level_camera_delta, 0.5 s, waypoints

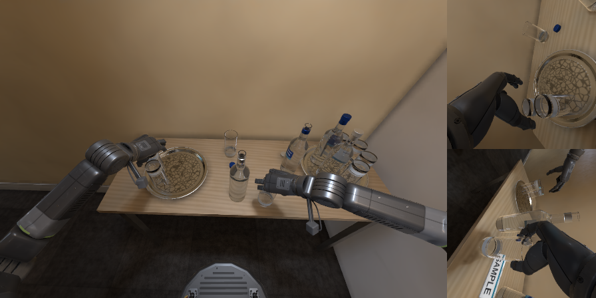R 176 550 314, 10 86 51, -98 -1 21, 56, tips 15 12 125, 25 82 125, 6 83 125, -10 40 59, -21 40 54. L -276 494 415, -33 86 39, -67 8 -74, 90, tips 15 6 124, 24 -100 126, 6 -99 125, -10 -40 66, -21 -39 59. Base. Head 0 47. Camera 699, 0 74 67, 100 0 0

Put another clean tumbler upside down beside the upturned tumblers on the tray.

R506449546485506531485t505548483i497474495m499473492r499502497l500501497 L527468508504498465499t500500500i500500500m500500500r500500500l500500499 B500500500 E500500
